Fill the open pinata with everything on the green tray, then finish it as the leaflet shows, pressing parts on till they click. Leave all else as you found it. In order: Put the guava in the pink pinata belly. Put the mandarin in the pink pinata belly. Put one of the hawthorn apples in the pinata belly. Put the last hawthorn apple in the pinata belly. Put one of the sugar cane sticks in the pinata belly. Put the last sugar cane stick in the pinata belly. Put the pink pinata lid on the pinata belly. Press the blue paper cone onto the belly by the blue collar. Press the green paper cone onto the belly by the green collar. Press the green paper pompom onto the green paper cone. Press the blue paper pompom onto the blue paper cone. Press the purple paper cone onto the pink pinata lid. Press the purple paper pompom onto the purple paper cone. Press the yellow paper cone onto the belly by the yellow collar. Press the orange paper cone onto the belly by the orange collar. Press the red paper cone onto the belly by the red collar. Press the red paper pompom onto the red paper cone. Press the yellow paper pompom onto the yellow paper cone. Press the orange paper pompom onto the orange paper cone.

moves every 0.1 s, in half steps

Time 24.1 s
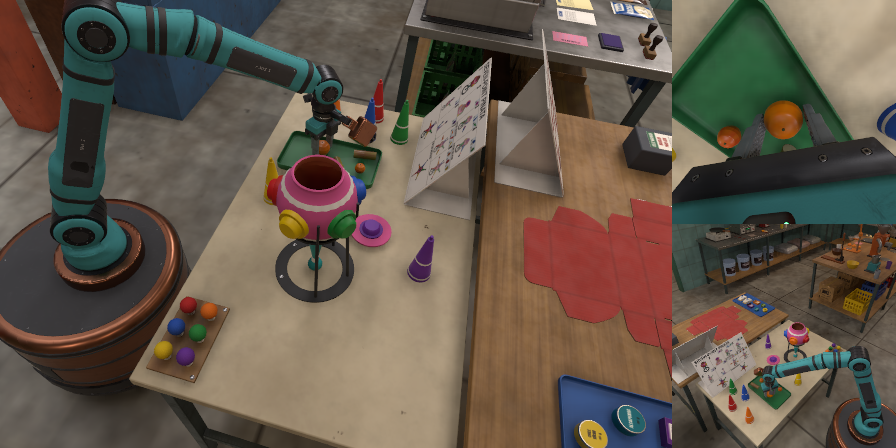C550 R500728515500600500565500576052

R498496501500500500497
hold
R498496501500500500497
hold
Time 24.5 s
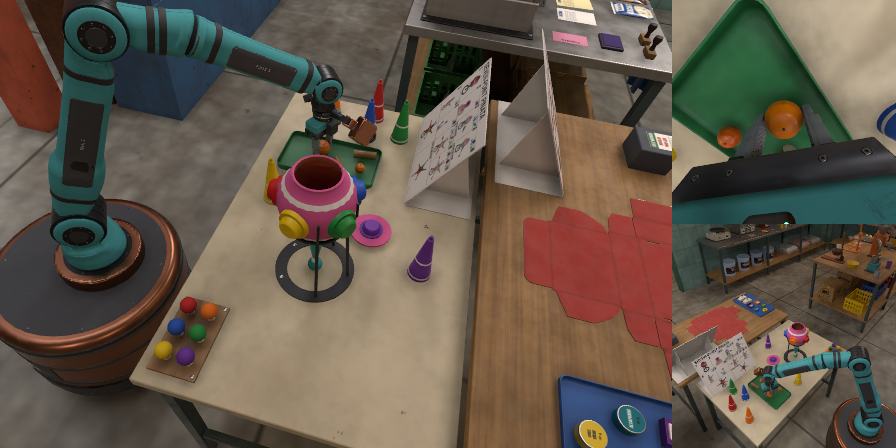C550 R500728515500600500565500576048

hold
R499498498500500500497
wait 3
R498482501
R498462501
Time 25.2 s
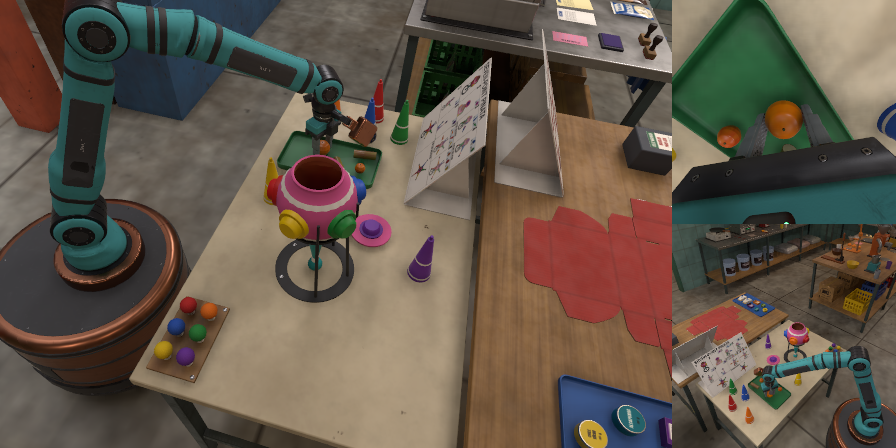C550 R500728515500600500565500576047

R497436497
R496418493
R497420488
R496432485
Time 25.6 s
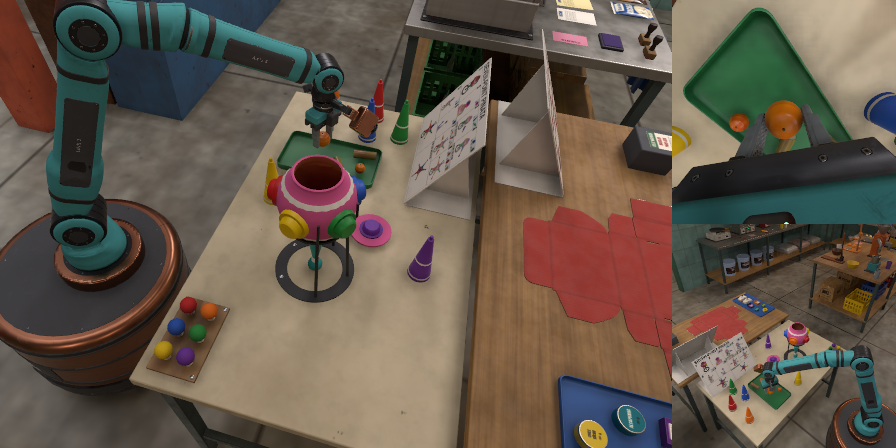C550 R500717514500600500565500576047

R497456488
hold
R499488496
hold
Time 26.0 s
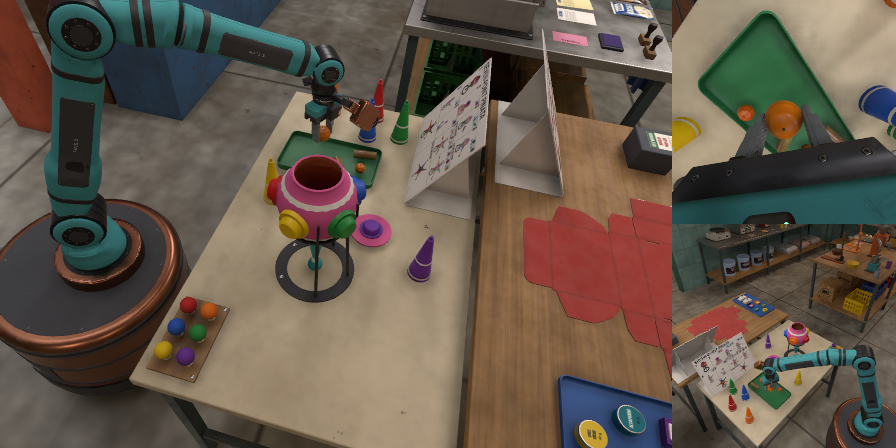C550 R500712512500600500566500576047

hold
hold
R497482490500502500500
R496466476498504501500
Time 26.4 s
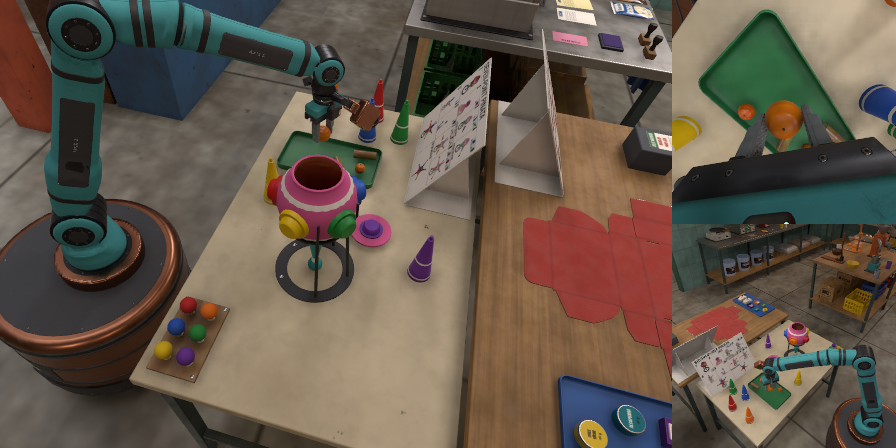C550 R500711512500600500566500575047

R494442452498506501500
R493424432498508501500
R493412411500508500500
R494402396500508500500
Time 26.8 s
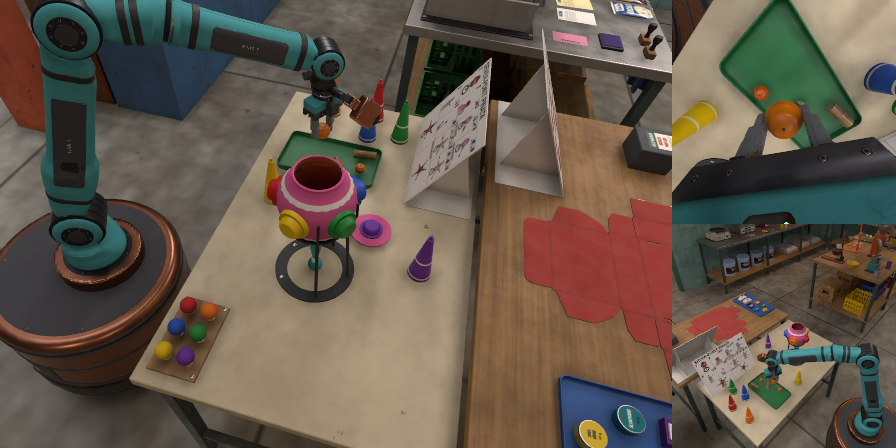C550 R499700501500600500569501573047

R494400388500510500500
R497398385500510500500
R497398385500510500500
R498396387500510500500
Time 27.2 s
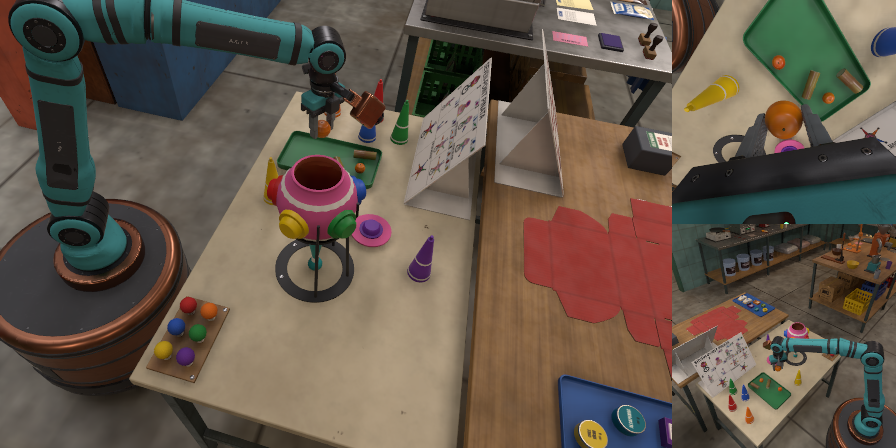C550 R499685484500600500572500569047

R498396387498510501500
R498392389498510499500
R496392389498508499500
R497392391499508498500
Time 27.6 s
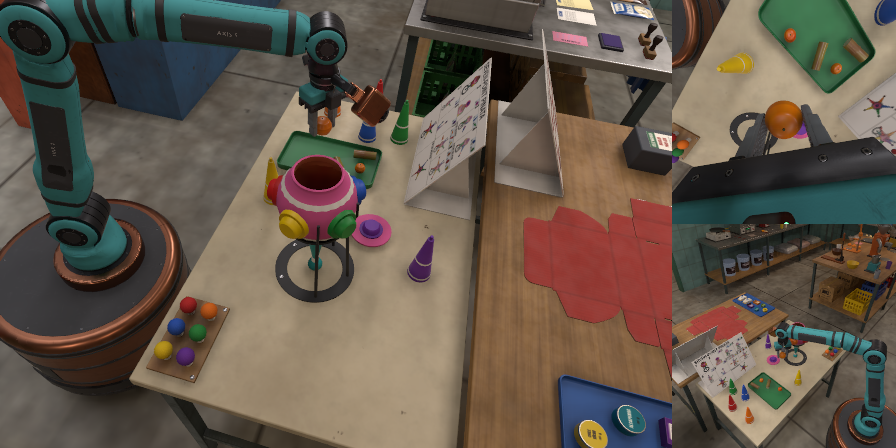C550 R499669467500600500576500565047

R494392390499508498500
R494392390499510498500
R492394388498510499500
R491396387498510499500
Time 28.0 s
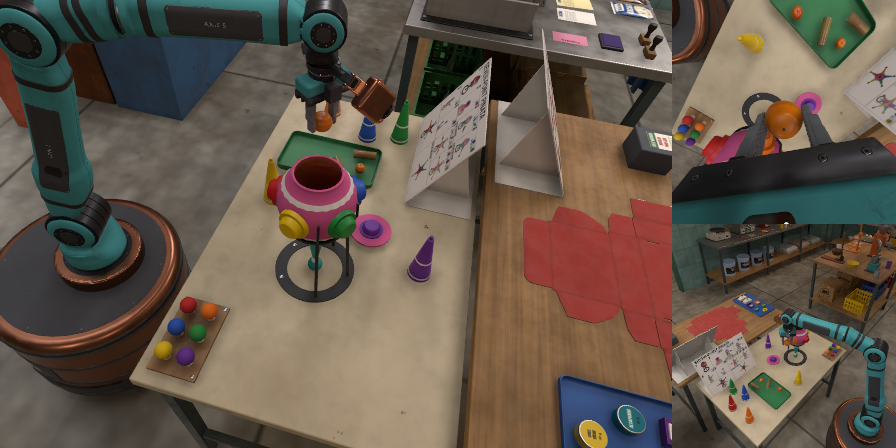C550 R499653450501600500579499561047

R490402383498510499500
R491412376498512499500
R491428370500512500500
R494448363500514500500
